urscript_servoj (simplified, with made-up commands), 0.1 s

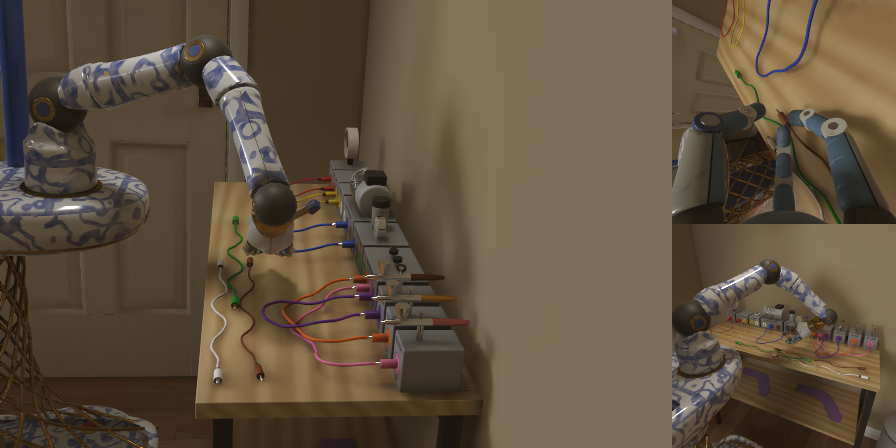R joints 19 64 -34 81 -118 -99 -162, 488 -132 65, 0 79 -61, -2 -61 -79, 24, tips 0 -32 146, 12 7 147, -12 7 147. Torso joints 531. Base. Camera 421 -1585 660, 13 93 -35, 99 -11 6
servoj([0.3255, 1.1246, -0.6003, 1.4149, -2.0569, -1.7219, -2.8287])
rq_move(212)
set_thumb([0.000, -0.032, 0.146])
set_index([0.012, 0.007, 0.147])
set_middle([-0.012, 0.007, 0.147])
set_torso([0.531])
set_base([0.000, 0.000, 0.0000])

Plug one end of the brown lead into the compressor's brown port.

servoj([0.3685, 1.1267, -0.5245, 1.3526, -2.2030, -1.7044, -2.8704])
set_index([0.012, 0.007, 0.146])
set_middle([-0.013, 0.007, 0.147])
set_base([0.000, 0.000, 0.0002])
